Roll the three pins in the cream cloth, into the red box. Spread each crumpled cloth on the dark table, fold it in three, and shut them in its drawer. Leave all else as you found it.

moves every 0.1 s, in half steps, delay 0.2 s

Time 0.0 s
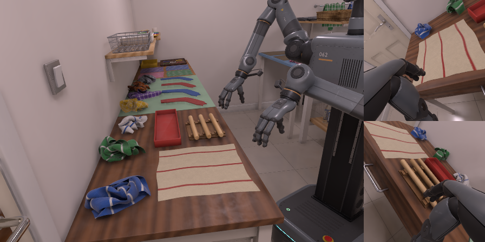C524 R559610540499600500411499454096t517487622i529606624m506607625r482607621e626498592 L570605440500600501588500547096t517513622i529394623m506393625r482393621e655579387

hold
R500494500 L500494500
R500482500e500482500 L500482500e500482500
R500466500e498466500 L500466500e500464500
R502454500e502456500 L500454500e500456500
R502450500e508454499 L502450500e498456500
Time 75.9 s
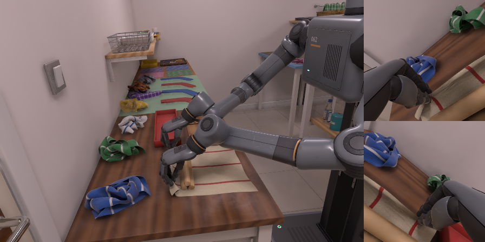C524 R479621461480598499402479493000t515540624i524549624m506550625r487548621e579584527 L482621411480598499598520507000t515460625i524448625m506450625r487452621e590576360

R512494501499500512500 L512494501500500510500
R512494501500500510500 L512494501499500512500
R512494501500500510500 L512494501497500512500
R512496503500500510500 L512496501498500510500
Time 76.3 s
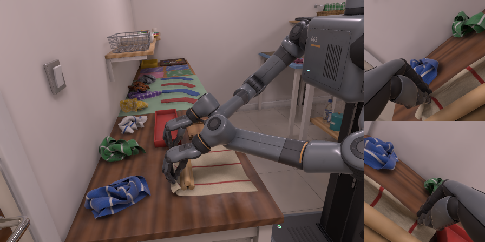C524 R481620461471596499404471493000t515540624i524549624m506550625r487548621e582586529 L484620412473596498596528507000t515460625i524448625m506450625r487452621e594578359

R512496503498500510500 L512496501500500510500
R512496501498498510500 L512496501500500510500
R512498501499500512500 L512496501500500510500
R512498503499500512500 L512498501499500512500e516504493
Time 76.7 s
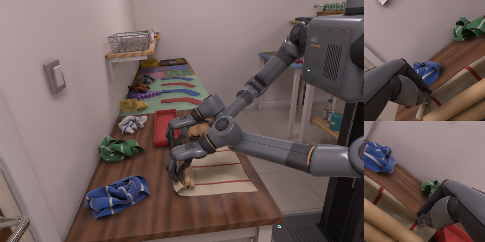C524 R484619462464593498407464494000t515540624i524549624m506550625r487548621e585587531 L487619412465594497593535507000t515460625i524448625m506450625r487452621e598580358

R514498501500500510500 L512498501499500512500
R512498501500500510500e511504513 L514500501500500510500
R512500503500500510500 L512500501500500510500
R512500503500500510500 L512500501500500510500
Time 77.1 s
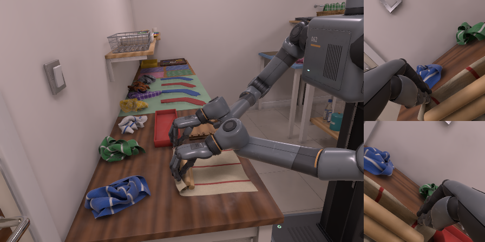C524 R486618462457590497410457494000t515540624i524549624m506550625r487548621e589589533 L489618412457590496590543507000t515460625i524448625m506450625r487452621e601581357

R514500501500500510500 L512498501500500510500
R514500501500500510500 L514500501500500510500
R514500501500500510500 L514500501500500510500
R514500501500500508500 L514500503500502508500
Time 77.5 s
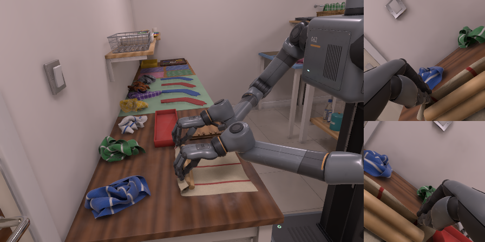C524 R488618462450587497413450494000t515540624i524549624m506550625r487548621e592591534 L491618412451587496587549507000t515460625i524448625m506450625r487452621e605583357

R512502503500500508500 L512500503500502508500
R510500500498498508500 L510500500500500508500
R508502500498498506500 L508502500500500506500
R504500500500500502500
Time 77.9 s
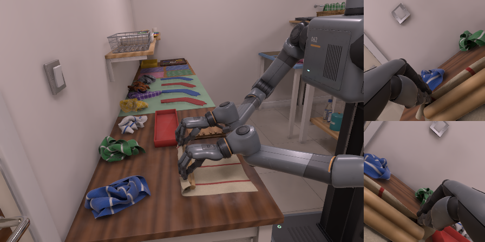C524 R491618462445583497417444494000t515540624i524549624m506550625r487548621e595592536 L494618412445583496583555506000t515460625i524448625m506450625r487452621e609585356

hold
hold
hold
hold
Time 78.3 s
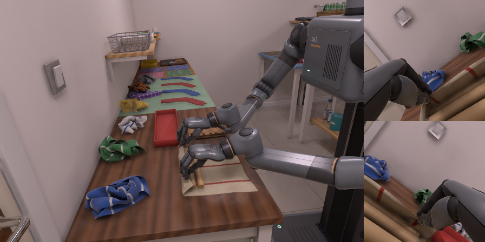C524 R492618462443582496418443494000t515540624i524549624m506550625r487548621e596592536 L495618412443582496582557506000t515460625i524449625m506450625r487452621e610585356

hold
hold
hold
hold
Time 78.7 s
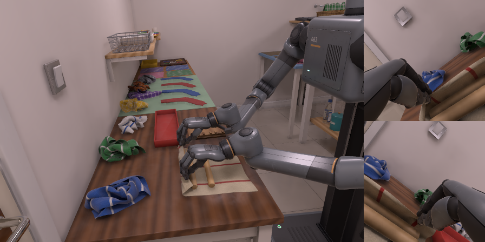C524 R492618462443582496418443494000t515540624i524549624m506550625r487548621e596592536 L495618412443582496582557506000t515460625i524449625m506450625r487452621e610585356

hold
R504500502500500502500 L504500500
R506502502 L506502498500500502500
R508504502500500502500 L506502498
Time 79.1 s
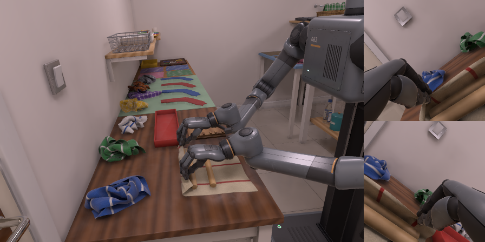C524 R492618462443582496418443494000t515540624i524549624m506550625r487548621e596592536 L495618412443582496582557506000t515460625i524449625m506450625r487452621e610585356

R508502500500500502500 L506502500500498502500
R508502500500500502500 L508502500500498504500
R508504502500500502500 L508504500
R508504502500500504500 L508504500500500502500
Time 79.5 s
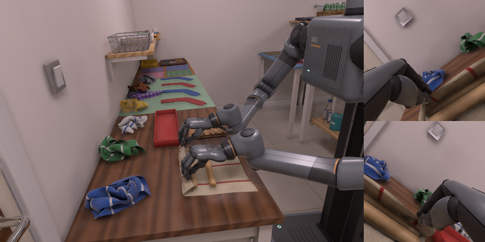C524 R493618462441581496419441494000t515540624i524549624m506550625r487548621e597593537 L496618412442581496581558506000t515460625i524449625m506450625r487452621e612586356

R508502500 L508504500500500502500
R510504500500500502500 L510504500500500504500
R510504500500500502500 L510504500
R510506502500500502500 L508504500500500502500
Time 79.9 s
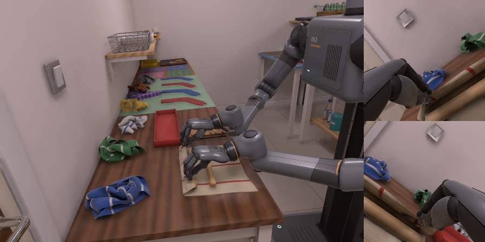C524 R495619462440580496420440494000t515540624i524549624m506550625r487548621e599593537 L498619412440580495580560506000t515460625i524449625m506450625r487452621e613586356

R510504502500500504500 L508504500500500502500
R510504500 L510506500500500504500
R510506500500500502500 L510506500
R510506500500500504500 L510504500500500502500
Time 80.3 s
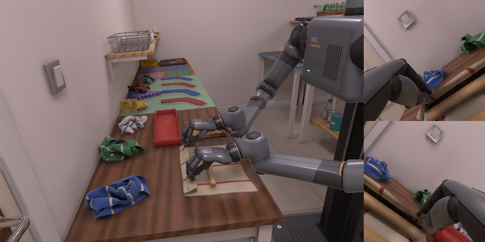C524 R497620463438579496422438494000t515540624i524549624m506550625r487548621e601594538 L500620413439579495579561506000t515460625i524449625m506450625r487452621e615587356

R510506500 L510504500500502504500
R510506500500500502500 L510506500
R510506500500500502500 L508506500498500502500
R508506502 L508506500
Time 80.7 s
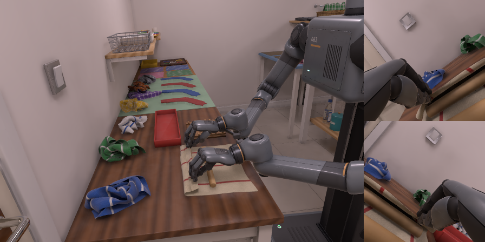C524 R499621463437577496423436495000t515540624i524549624m506550625r487548621e603594538 L502621413437577496577563506000t515460625i524449625m506450625r487452621e617588356

R508506502 L508506500
R508504500 L508504500
R508504500 L508504500
R508506500 L508506500
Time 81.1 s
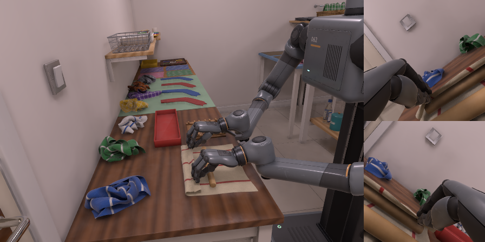C524 R501622463436577496424436495000t515540624i524549624m506550625r487548621e604595539 L504623413436577495577564505000t515460625i524449625m506450625r487452621e619588356

R508506502 L508506500
R506504502 L508504500e502496496
R506504500 L506504500e500496496
R504504500 L504502500
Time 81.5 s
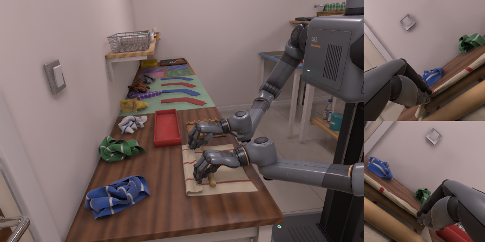C524 R502623463436577496424436495000t515540624i524549624m506550625r487548621e605595539 L505623413436577495577564505000t515460625i524449625m506450625r487452621e620588356

R504504500 L504504500
hold
hold
hold
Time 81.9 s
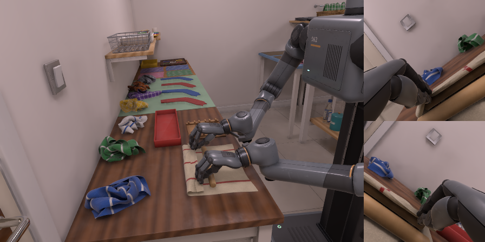C524 R504624463436577496424436495000t515540624i524549624m506550625r487548621e606595539 L507624413436577495577564505000t515460625i524449625m506450625r487452621e620588356

hold
L500498498
R502498500 L502496500
R504496500e498496508 L504496500502500500500
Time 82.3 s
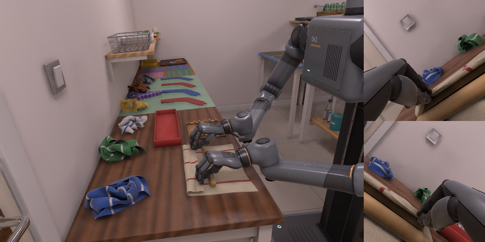C524 R504624463436577496424436495000t515540624i524549624m506550625r487548621e606595539 L507624413436577495577564505000t515460625i524449625m506450625r487452621e620588356

R506494502 L506494500
R506494500 L506492500
R506494500 L506492500
R508494500500500498500 L508494500500500498500
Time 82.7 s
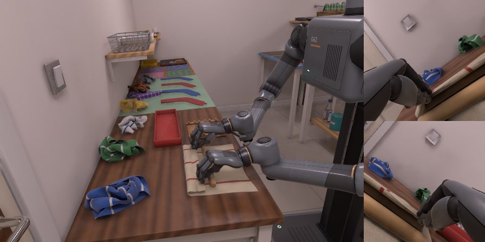C524 R505623463436577496423436495000t515540624i524549624m506550625r487548621e606595540 L508623413436577496577564506000t515460625i524449625m506450625r487452621e621588355

R508494500 L508496500
R508496500 L510496500
R508496500 L510496500
R510496500500500498500 L510496500
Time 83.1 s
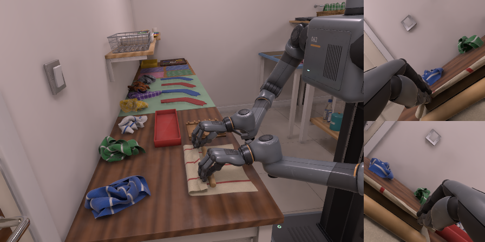C524 R506622463437577496423437495000t515540624i524549624m506550625r487548621e607595541 L509622413437577496577563506000t515460625i524449625m506450625r487452621e622587354

R510496500 L510498500500500498500
R510498500 L510498500
R512498501 L510498500500500498500
R512498503500500498500 L512498501
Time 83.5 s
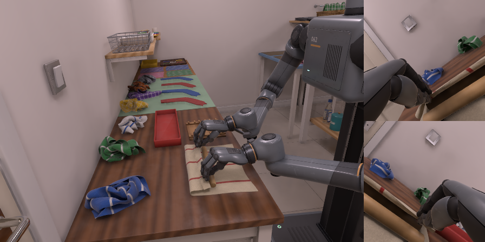C524 R508621463437578496422437495000t515540624i524549624m506550625r487548621e608595541 L511622413438578496578563506000t515460625i524449625m506450625r487452621e624587354

R512498503 L512498501
R512500501 L512500501
R512500501 L512500501
R510500502 L510500500500500498500
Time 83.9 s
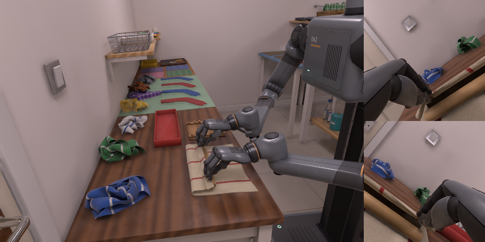C524 R511621464438579496422438495000t515540624i524549624m506550625r487548621e610595542 L514621414438578496578562506000t515460625i524449625m506450625r487452621e625587353

R510500502 L510500500
R510502500 L510502500
R510502500 L510502500
R508502500 L508502500e502496496
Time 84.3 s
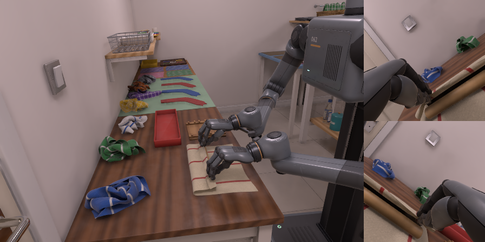C524 R513621464438579496422438494000t515540624i524549624m506550625r487548621e611595543 L516621414439579496579561506000t515460625i524449625m506450625r487452621e627586353

R508504502 L508502500e500496496
R506504502 L506502500
R506502500 L508504500
R506502500
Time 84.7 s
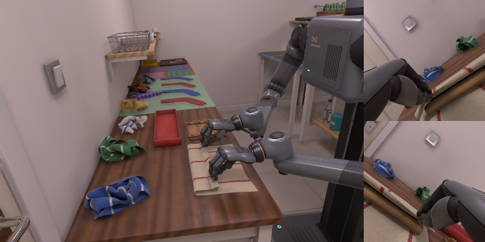C524 R515622464438579496422438494000t515540624i524549624m506550625r487548621e613595543 L518622414439579496579561506000t515460625i524449625m506450625r487452621e628586352

L502502500
hold
hold
hold
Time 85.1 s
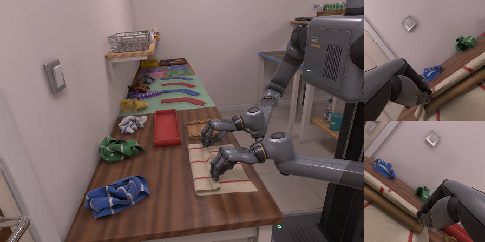C524 R516622464438578496422438494000t515540624i524549624m506550625r487548621e613595543 L519623414439579496579561506000t515460625i524449625m506450625r487452621e628586352

Rt505527488i499485493m500492495 L502498500t505471488i499517493m500507496r500499501
R502498500t503515493i500497498m500500497r499506500 Lt503484493i499507497m500500498r499493501
Rt502497498i501510500m500510499r499512500 L502498500t502503498i501493499m500489500r499487501
R502498500t501488500i501515501m500514500r499516500 L504498500t502512499i501486501m500488500r499485500
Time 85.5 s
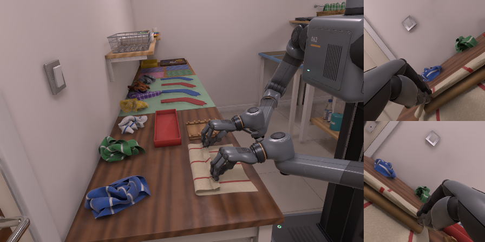C524 R516622464438579496422438494000t515540624i524549624m506551625r487548621e613595543 L519622414439579496579561506000t515460625i524448625m506450625r487452621e628586352

R504498500498498498500t502486501i502517501m500514501r499511500 L504498502t502513499i502484500m500487500
R504498500t500490501i501510500m500507500r499507500 Lt501510500i501490499m500493500r499494499
R502498500500500500500t500497500i500503499m500502500 L502500502t500504500i500497499
R502498500r500501500 L502498500t500500501
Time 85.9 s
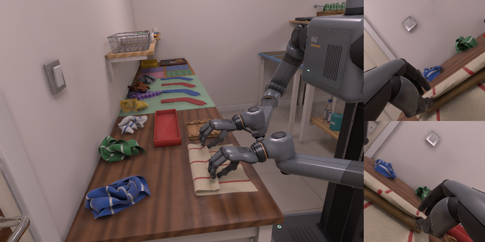C524 R517622464439579495421439494020t517529624i525566625m506565625r486564621e614595544 L520622414439579496579561506019t517471623i525435625m506436624r486436621e629586352

Ri500499500 Li500501500
hold
hold
hold
R504486500500500496500 L506488500498500498500
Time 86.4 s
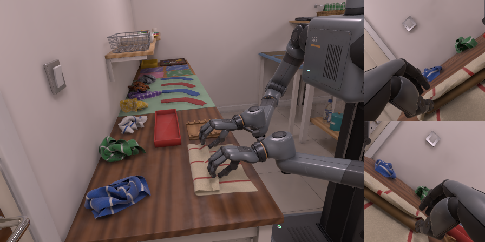C524 R517622464439579495421439494022t517528624i525566625m506566625r486566621e614595544 L520622414439579496579561506021t517472624i525435624m506434624r486434621e629586352

R508472500500500492500e496496506 L510474500498500494500
R512468501500500490500 L512470501500500490500
R512472501503500488500 L514474501501500488500
R514484503503500486500 L516484501501500486500
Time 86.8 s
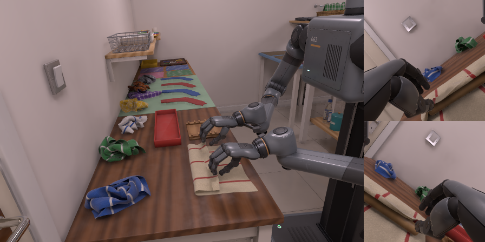C524 R518618464442581495419442494022t517528624i525566625m506566625r486566621e614595544 L521618414441581495580559506021t517472624i525435624m506434624r486434621e629585351

R518492501501500484500 L520492501501500484500
R522498501501500482500 L524496501501500482500
R526498501503500480500 L528498501501500480500e497486488
R528498501503500478500 L530498501501500478500
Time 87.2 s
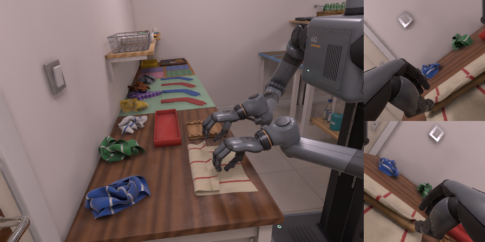C524 R522615464451587496413451493022t517528624i525566625m506566625r486566621e614595545 L525616414450587496586550506021t517472624i525435624m506434624r486434621e630584349

R528498499501500478500 L528498499501500476500
R526498501501502478500 L528498499503500476500
R526498501501502476500 L528498501503500476500
R524498501503500476500e488502493 L526500501501500478500
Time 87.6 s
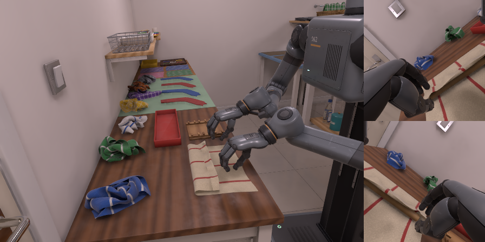C524 R528615464464593497407464493022t517528624i525566625m506566625r486566621e614595544 L531616415463593497593537506021t517472624i525435624m506434624r486434621e629581347

R520502501503500478500e486500495 L522502501501500478500
R516508503501500480500 L516508499501500478500
R516514503501500480500 L514514499501500480500
R514520501501500482500 L512520499501500482500
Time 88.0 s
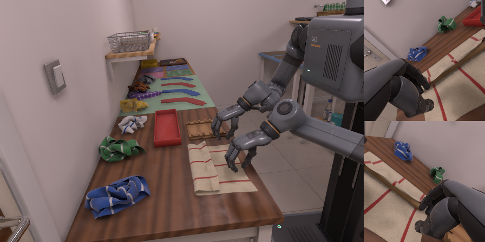C524 R534616465482598498402482493022t517528624i525566625m506566625r486566621e613595543 L538616415482598499598518507021t517472624i525435624m506434624r486434621e628580346

R512524501503500484500 L510524500501500484500
R510524500503500484500 L508524500501500484500
R508522500501500486500 L508522500501500486500
L504512498
